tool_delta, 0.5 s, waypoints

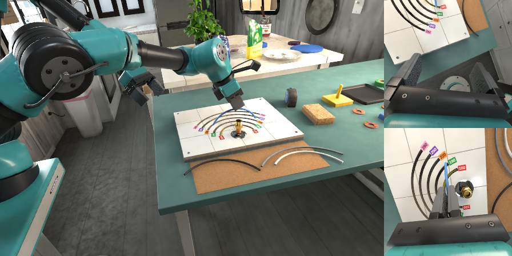R 120 330 631, 44 90 8, 18 0 -98, 5. L -163 278 649, 60 73 -32, -35 -12 -93, 94. Camera 1327, -5 54 84, 100 10 0

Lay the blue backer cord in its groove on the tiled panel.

R487499527500500500502 L500500500
